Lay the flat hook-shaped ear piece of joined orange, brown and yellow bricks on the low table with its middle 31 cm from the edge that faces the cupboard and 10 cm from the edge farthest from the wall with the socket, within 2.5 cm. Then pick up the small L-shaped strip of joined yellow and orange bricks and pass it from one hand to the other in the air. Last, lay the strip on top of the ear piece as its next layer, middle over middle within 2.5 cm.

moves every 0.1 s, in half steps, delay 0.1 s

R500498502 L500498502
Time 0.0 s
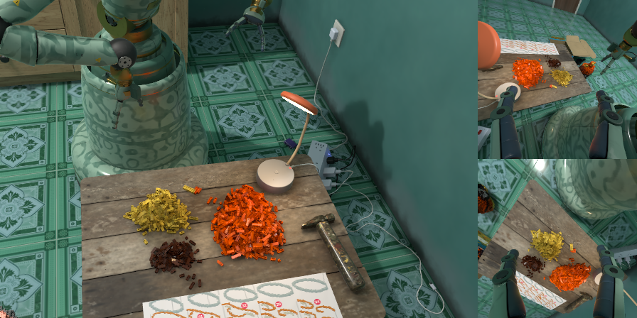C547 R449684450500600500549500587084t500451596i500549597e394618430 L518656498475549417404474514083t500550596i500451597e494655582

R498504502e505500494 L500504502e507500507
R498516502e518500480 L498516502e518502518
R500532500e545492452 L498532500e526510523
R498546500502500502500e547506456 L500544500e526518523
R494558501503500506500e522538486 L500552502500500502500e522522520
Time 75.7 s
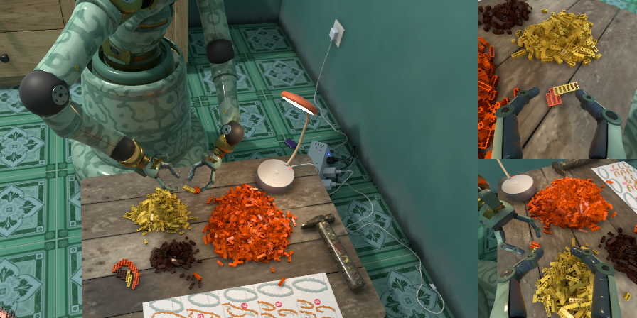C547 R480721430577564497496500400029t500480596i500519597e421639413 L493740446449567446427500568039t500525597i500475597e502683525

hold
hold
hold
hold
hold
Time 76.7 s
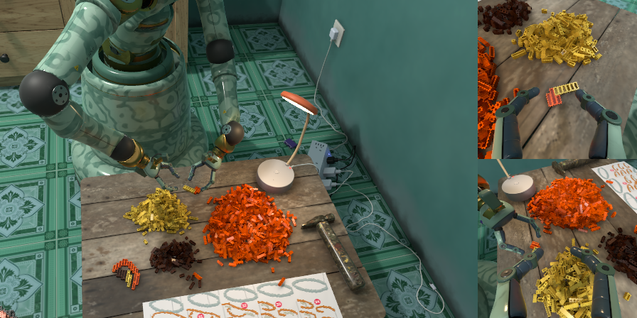C547 R480721430577564497496500400029t500480596i500519597e421639413 L493740446449567446427500568039t500525597i500475597e502683525

hold
hold
hold
hold
hold
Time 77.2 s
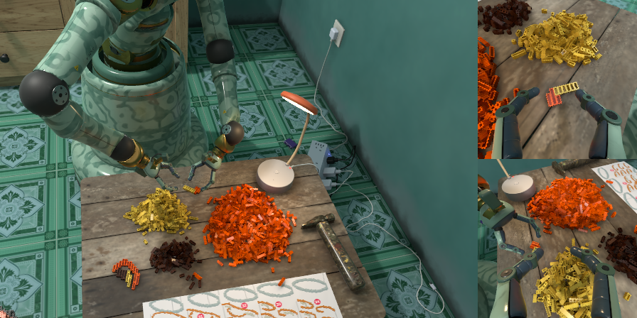C547 R480721430577564497496500400029t500480596i500519597e421639413 L493740446449567446427500568039t500525597i500475597e502683525

hold
hold
hold
hold
hold
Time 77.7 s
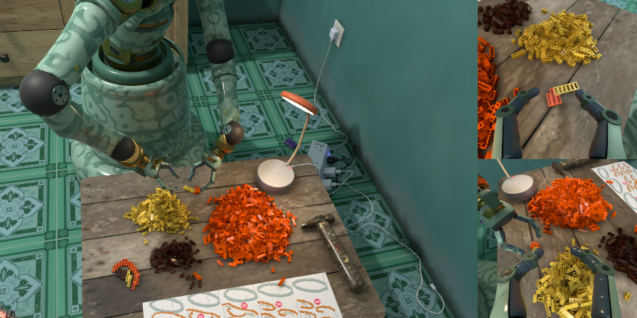C547 R480721430577564497496500400029t500480596i500519597e421639413 L493740446449567446427500568039t500525597i500475597e502683525

hold
hold
hold
hold
hold
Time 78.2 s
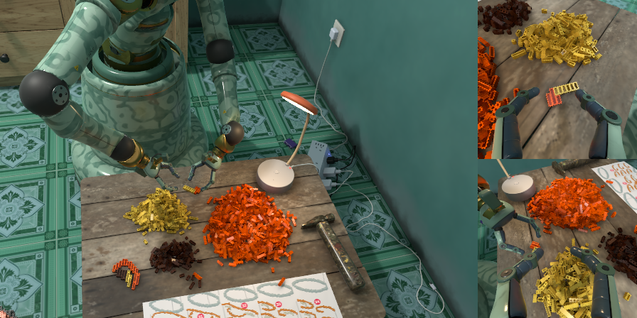C547 R480721430577564497496500400029t500480596i500519597e421639413 L493740446449567446427500568039t500525597i500475597e502683525

hold
hold
hold
hold
hold
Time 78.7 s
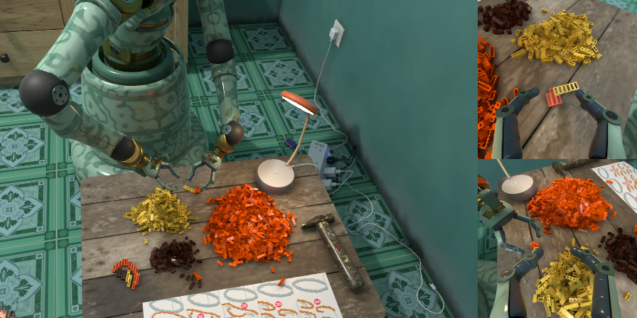C547 R480721430577564497496500400029t500480596i500519597e421639413 L493740446449567446427500568039t500525597i500475597e502683525

hold
hold
hold
hold
hold
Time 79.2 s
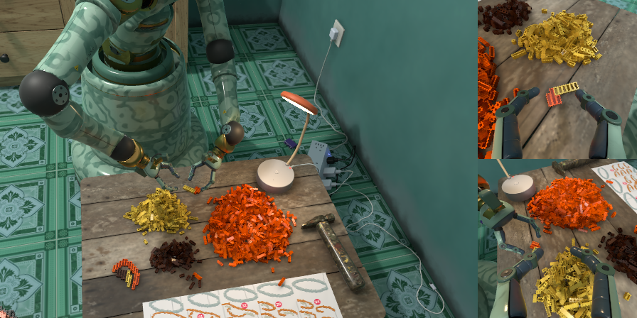C547 R480721430577564497496500400029t500480596i500519597e421639413 L493740446449567446427500568039t500525597i500475597e502683525

hold
hold
hold
hold
hold
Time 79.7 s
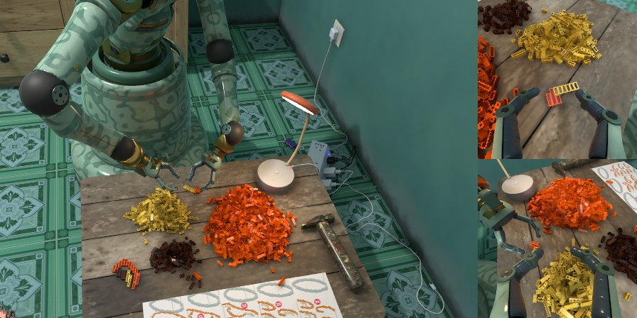C547 R480721430577564497496500400029t500480596i500519597e421639413 L493740446449567446427500568039t500525597i500475597e502683525

hold
hold
hold
hold
hold
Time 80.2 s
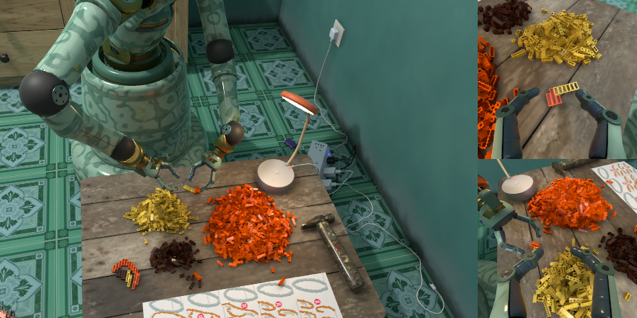C547 R480721430577564497496500400029t500480596i500519597e421639413 L493740446449567446427500568039t500525597i500475597e502683525

hold
hold
hold
hold
hold
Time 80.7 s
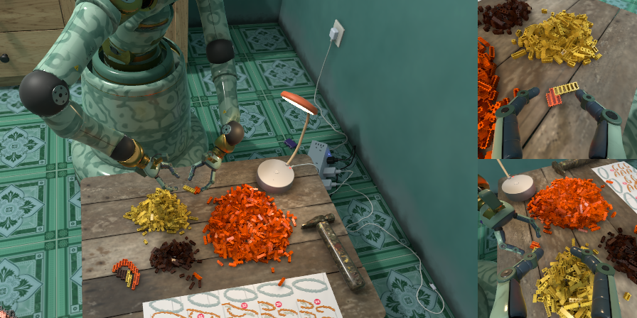C547 R480721430577564497496500400029t500480596i500519597e421639413 L493740446449567446427500568039t500525597i500475597e502683525

L500504500502498498500
L502512500504494496500
L502518500
L500522500502496498500e504492484
L498514500e520488486
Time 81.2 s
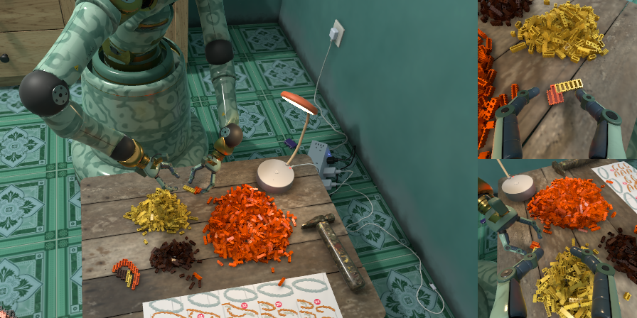C547 R480721430577564497496500400029t500480596i500519597e421639413 L493744446452569446425500566039t500525597i500475597e502683523

L502508502500498498500t500495500i500505500e527484489
L504504504e519488492
L502500502t500495500i500505500e507496495
Lt500495500i500505500
Lt500495500i500505500
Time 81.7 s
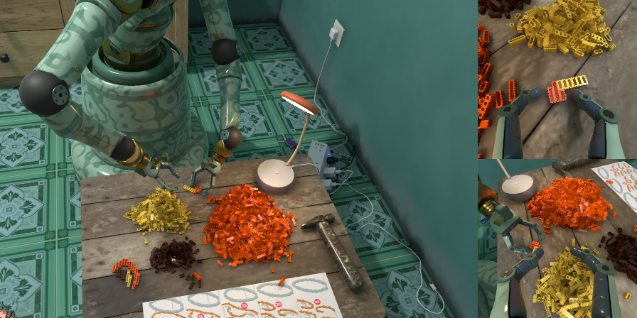C547 R480721430577564497496500400029t500480596i500519597e421639413 L494746446453569445424500565032t500521597i500478597e506680521

Lt500494500i500505500
Lt500494500i500505500
Lt500494500i500505500
Lt500494500i500505500
Lt500493499i500506500
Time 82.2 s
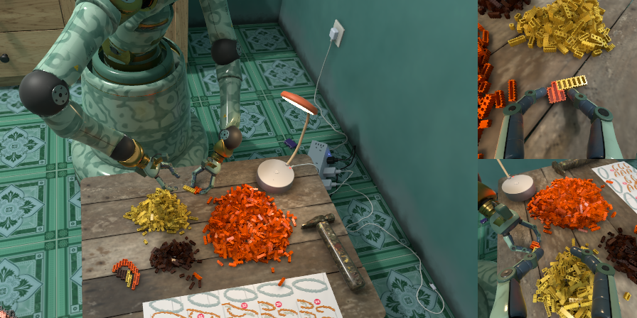C547 R480721430577564497496500400029t500480596i500519597e421639413 L494746446453569445424500565021t500517597i500484597e506680521

Lt500493499i500506500
Lt500492499i500506500
Lt500494498i500505498
Lt500491496i500512495
Lt500486494i500517491
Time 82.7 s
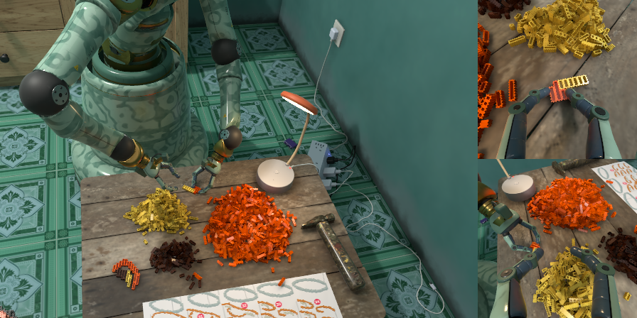C547 R480721430577564497496500400029t500480596i500519597e421639413 L494745446453569445424500565016t500514598i500487598e507680521

Lt500486494i500517492
hold
hold
hold
hold
